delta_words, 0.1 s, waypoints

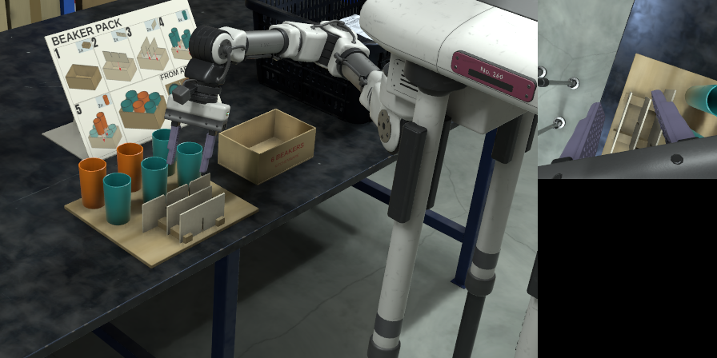R -100 867 1464, -15 93 -34, -97 -8 21, 54. Camera 1842, 3 52 85, 100 -6 0

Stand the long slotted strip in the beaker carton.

R left 5 down 7 away 24 tipnear 2 cw 5 close 9
